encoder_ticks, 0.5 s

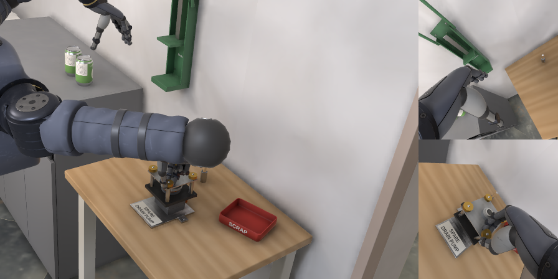R joints 104 54 -130 129 37 -46 76, 453 -173 131, 0 -1 -100, 92 40 -1, 15, tips 17 32 124, 24 61 125, 6 63 125, -9 40 60, -21 40 54. L joints 100 51 -69 122 76 -98 67, 478 180 403, 0 0 -100, -100 0 0, 96, tips 15 12 123, 21 -106 124, 4 -106 125, -13 -107 122, -28 -104 102. Torso joints 787. Camera -303 -1082 958, 61 62 -50, 76 -64 12
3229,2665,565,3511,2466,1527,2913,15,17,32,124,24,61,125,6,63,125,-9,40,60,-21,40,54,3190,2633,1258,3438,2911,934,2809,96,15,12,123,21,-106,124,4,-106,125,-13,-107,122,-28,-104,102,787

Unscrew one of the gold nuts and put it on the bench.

3379,2616,374,3422,2756,1867,2424,1,14,41,121,23,57,124,6,57,123,-10,42,56,-21,42,51,3191,2632,1258,3437,2911,933,2808,96,15,12,123,21,-106,124,4,-106,125,-13,-107,122,-28,-104,102,787
